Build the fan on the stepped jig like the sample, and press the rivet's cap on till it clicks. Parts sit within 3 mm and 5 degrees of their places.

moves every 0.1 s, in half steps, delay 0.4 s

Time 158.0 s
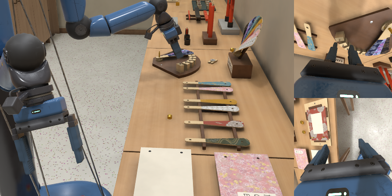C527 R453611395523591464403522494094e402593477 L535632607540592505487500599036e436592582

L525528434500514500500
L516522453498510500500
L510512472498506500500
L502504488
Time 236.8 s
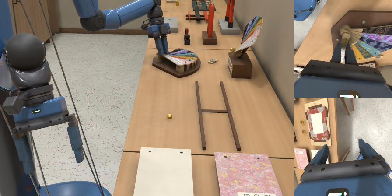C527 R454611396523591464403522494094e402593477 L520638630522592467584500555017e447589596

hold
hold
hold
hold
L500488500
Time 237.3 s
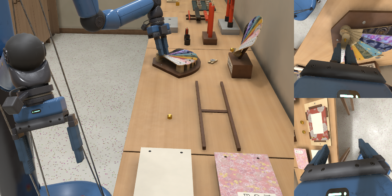C527 R454611395523591464403522494094e402593477 L520639630522592466584500555017e447589597

L500468500
L525460503500484500500
L566468509500456500500
L597482516500436498500
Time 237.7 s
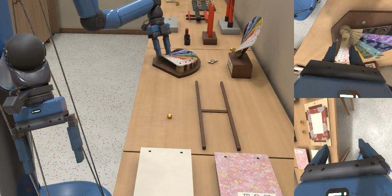C527 R454611395523591464403522494094e402593477 L520639630522592466584500555042e447589597

L610496519498428498500
L612502520497426496500
L610504523499426496500
L610506523499424496500
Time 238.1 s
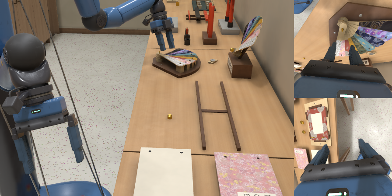C527 R453611396523591464403522494094e402593477 L524632631525592469578500562042e450588598

L608510521501424496500
L600520520502430498500
L585534518502438498500
L564538513502454498500
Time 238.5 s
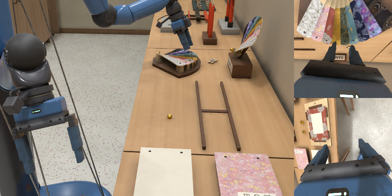C527 R454611396523591464403522494094e402593477 L551632635540591488528501596042e460585600

L540530508502472498500
L517518506502486498500
L502508502
L500500500500498500500
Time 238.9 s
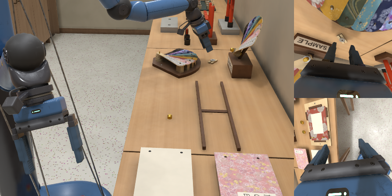C527 R454611395523591464403522494094e402593477 L572636640542590510476500597042e475577601

hold
L500500500
hold
hold
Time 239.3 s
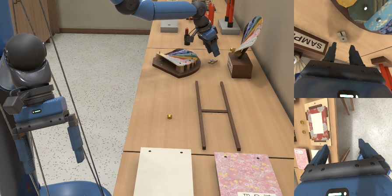C527 R454611396523591464403522494094e402593477 L578641641541590516463500593042e481574601

hold
L504514499
L508530499500502500500
L506532499
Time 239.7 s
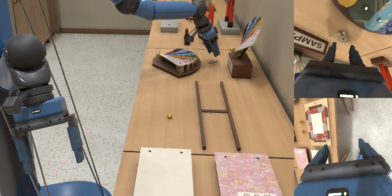C527 R454611395523591464403522494094e402593477 L578641641541590517462500593042e481573601

L504524499
L500514500
hold
L500498500
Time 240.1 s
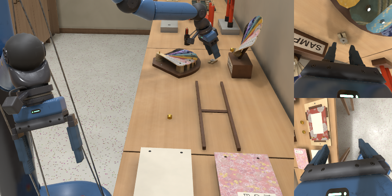C527 R453611395523591464403522494094e402593477 L579643641541590517463500593042e483572602

hold
L500498500500500500460
L500500500500500500460
L500500500500500500460
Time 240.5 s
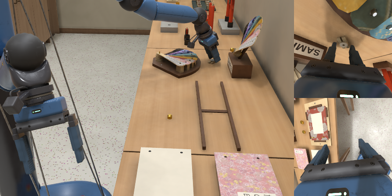C527 R454611396523591464403522494094e402593477 L579648641541590516463500593042e485570603

L500498500500500500466
hold
hold
L500496500
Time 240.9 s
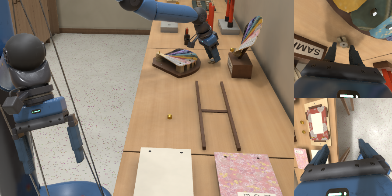C527 R454611395523591464403522494094e402593477 L579648641541590516463500593041e485570603

L500480500
L498458500
L490432499
L474418500500498500500
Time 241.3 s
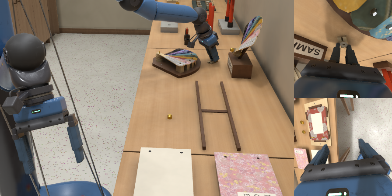C527 R454611396523591464403522494094e402593477 L579648641541590516463500593021e485570603

L441440498500494500500
L411474497500490500500
L395492499500490500500
L391498499500490500500
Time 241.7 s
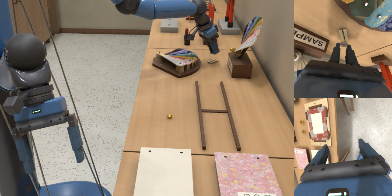C527 R454611396523591464403522494094e402593477 L578636641541590516463500593021e481573601

L391502498500490502500
L391504498500490502500
L393502497500488500500
L393502499500488500500
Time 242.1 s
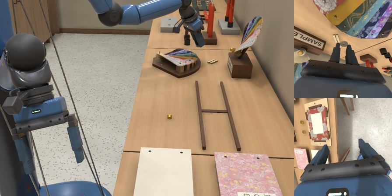C527 R454611395523591464403522494094e402593477 L559630640540589519457500590021e465584596

L401502498500490502500
L413502498500492502500
L437502499500494500500
L462502499500496500500
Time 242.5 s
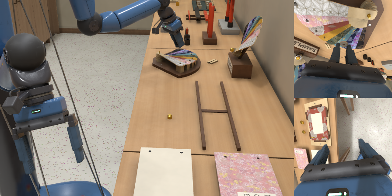C527 R454611396523591464403522494094e402593477 L535630639539589522450500587021e445591589

L484500500
L496500501
hold
hold
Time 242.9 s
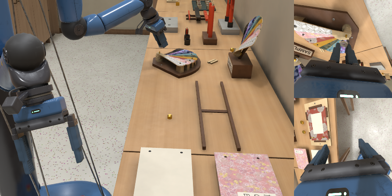C527 R453611395523591464403522494094e402593477 L518630639537590524445500584021e431593582

hold
hold
hold
hold
hold
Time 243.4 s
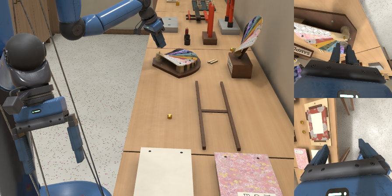C527 R454611396523591464403522494094e402593477 L517631639537590525445500583021e430593581

L500512502
L500522502
L500524500
L500524500
L500520500
L500514500
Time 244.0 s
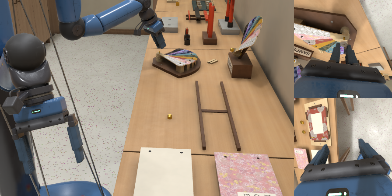C527 R454611395523591464403522494094e402593477 L517632639537590525445500583021e430593581

L500506500
hold
hold
L500500500500500500513
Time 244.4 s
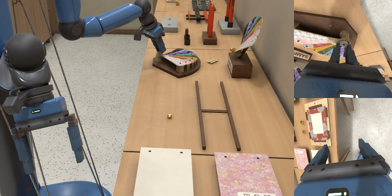C527 R454611395523591464403522494094e402593477 L517637639537590525445500583021e430593581

hold
hold
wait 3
L500488500
L500472500
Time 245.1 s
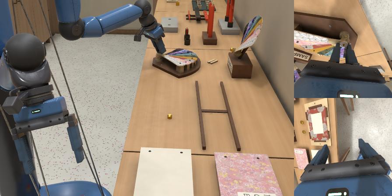C527 R454611395523591464403522494094e402593477 L517638639537590525445500583025e429593581

L501464478500506500500
L502470441500516500500
L502482413500524502500
L504496398498528502500
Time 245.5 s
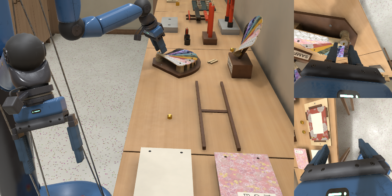C527 R454611396523591464403522494094e402593477 L517636639537590525445500583034e430593581

L505506396498530500500
L503510394498530500500
L503510394498530500500
L503512394498530502500
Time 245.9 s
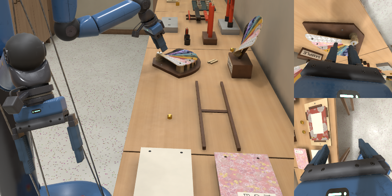C527 R454611396523591464403522494094e402593477 L518631625539590520456499590034e426592579

L503512394498530502500
L503512393498530500500
L503512393500530500500
L503512394500530500500
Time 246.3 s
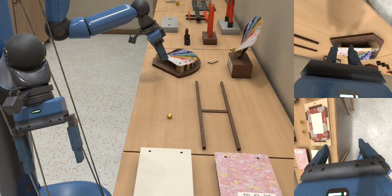C527 R454611395523591464403522494094e402593477 L518632605542590511475500597034e418592577

L503512394498530502500
L503512393498532502500
L503512393498530502500
L501512395498530502500
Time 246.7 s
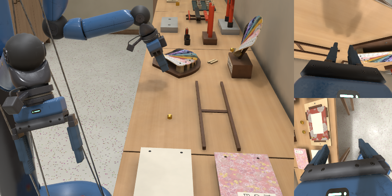C527 R454611395523591464403522494094e402593477 L519635579542591501500499600034e415591580

L503512394498530500500
L503512393498530500500
L501512393500530502500
L501512393500530502500
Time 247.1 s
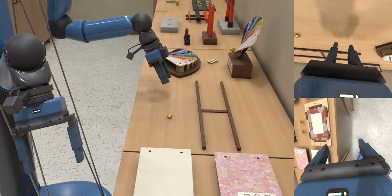C527 R454611396523591464403522494094e402593477 L519638555540591492522499597034e419592583

L502510399498528502500
L503508407498526500500
L502508427498522500500
L499506452500514500500
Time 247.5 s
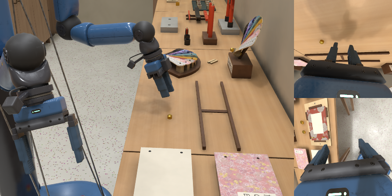C527 R454611396523591464403522494094e402593477 L519641532536592483544499590034e427593582

L500502474500508500500
hold
hold
hold
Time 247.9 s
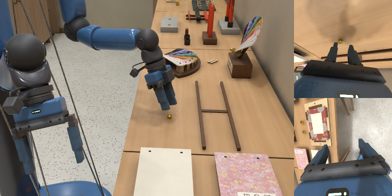C527 R454611395523591464403522494094e402593477 L519643514532592477559500581034e436592576

hold
hold
hold
hold
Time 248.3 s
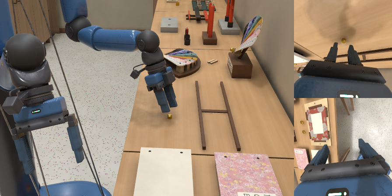C527 R454611396523591464403522494094e402593477 L519643512531592476561500580034e437592574

L505514495
L513528490
L511528492
L506524497
L500514500
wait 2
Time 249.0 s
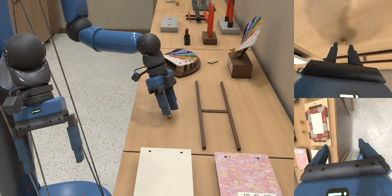C527 R453611396523591464403522494094e402593477 L520645511531592476561500580034e438592573

L500500500500500502466
hold
L500500500500500500500
hold
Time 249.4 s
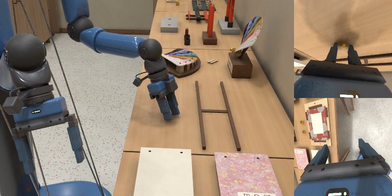C527 R454611395523591464403522494094e402593477 L521649511531592476561500580034e439592573

hold
hold
hold
hold
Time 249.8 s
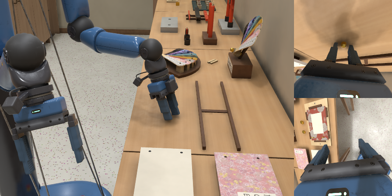C527 R454611395523591464403522494094e402593477 L521650511531592476561500580030e439592573

L500488500
L500468500
L501442506500498500500
L500416514500496500500
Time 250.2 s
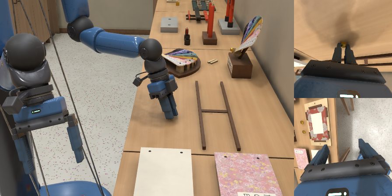C527 R454611395523591464403522494094e402593477 L521649511531592476561500580015e439592573

L498422541500488500500
L497456579500478500500
L499484605500472500500
L498496615500468500500
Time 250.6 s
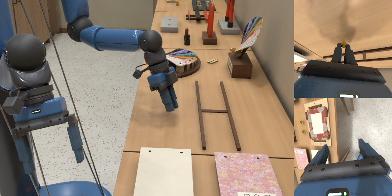C527 R454611395523591464403522494094e402593477 L521640512531592477560500580015e439592573

L498500615502468500500
L498500613502468500500
L498500613502468500500
L496502614502468500500
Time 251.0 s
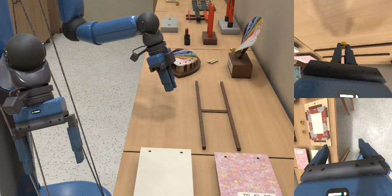C527 R454611395523591465403522494094e402593477 L521631529535592481545501589015e433592578

L496502614502468500500
L498500615502468500500
L498500615502468500500
L496500616502468500500
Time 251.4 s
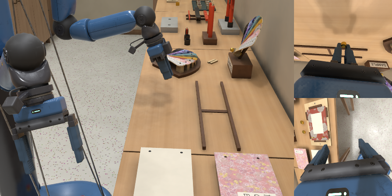C527 R454611395523591464403522494094e402593477 L520631554538592490523501597015e424592582

L496502616502466500500
L496502614500468500500
L496500616500468500500
L496500616502468500500
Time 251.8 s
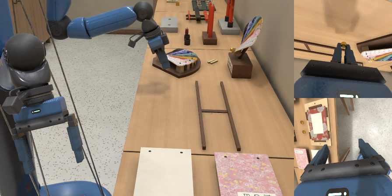C527 R454611396523591464403522494094e402593477 L519631579539592500499500600015e418592581

L496500616502468500500
L496500616502468500500
L496500612502468500500
L495500604502470502500
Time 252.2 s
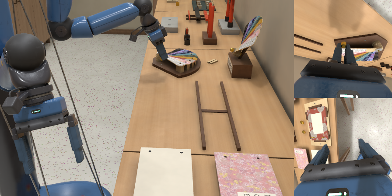C527 R454611395523591464403522494094e402593477 L518631604538592509475501597015e420592578

L496500583502476502500
L498500557502484500500
L498500531
L500500512500498500500
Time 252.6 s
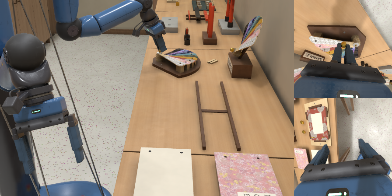C527 R454611395523591464403522494094e402593477 L518631626536592516456501590015e427593579

L500500502500498500500
hold
hold
hold
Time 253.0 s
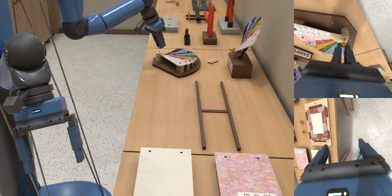C527 R454611396523591464403522494094e402593477 L517631639533592521445500584015e432592583

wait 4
L498512500
L498522500
L500522500
L500516500
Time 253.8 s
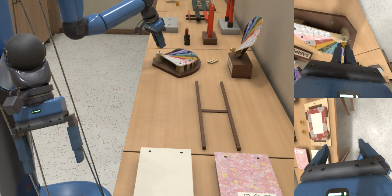C527 R454611396523591464403522494094e402593477 L517631639533592522444500583015e433592583

hold
hold
hold
L500500500500500500510
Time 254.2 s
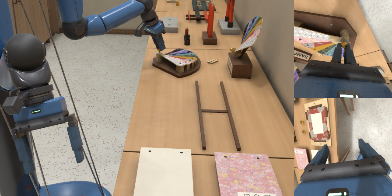C527 R454611396523591464403522494094e402593477 L517635639533592522444500583015e432593582

hold
hold
hold
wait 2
L500490500
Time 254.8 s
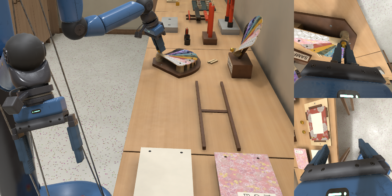C527 R454611395523591464403522494094e402593477 L517636639533592522444500583018e432593582

L500476500
L498474498495500507500
L495488497486500518500
L495498497482500527500
L493502497482500529500
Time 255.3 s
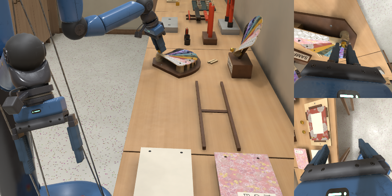C527 R454611396523591464403522494094e402593477 L517636639533592522444500583025e432593582

L493502497482500527500
L493500495483500525500
L495498497487500520500
L496498499492500513500
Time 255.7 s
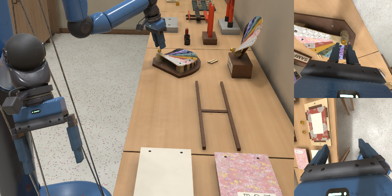C527 R453611395523591464403522494094e402593477 L516632638521597514444500583025e439592587

L498500498495500507500
hold
hold
hold
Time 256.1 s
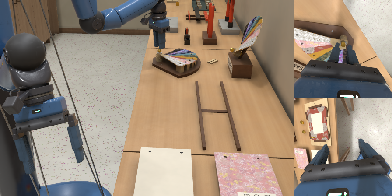C527 R454611396523591464403522494094e402593477 L515632638505600503444500583025e448590593

L500498500500500500475
hold
hold
hold
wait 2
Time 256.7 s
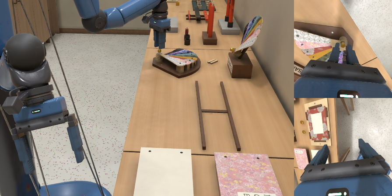C527 R454611395523591464403522494094e402593477 L515632637500600500444500583025e449589594

L500504500
L500512500
L498516500
L498514500
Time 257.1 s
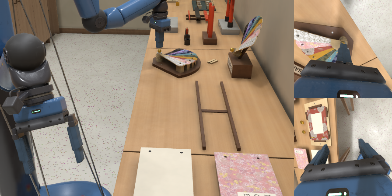C527 R454611396523591464403522494094e402593477 L515632638500600500444500583000e449589594

L500512500
L500514500
L500520500
L500524500
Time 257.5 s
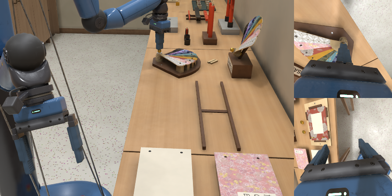C527 R454611395523591464403522494094e402593477 L515634638500600500444500583000e449589594

L500524500
hold
hold
L498510500
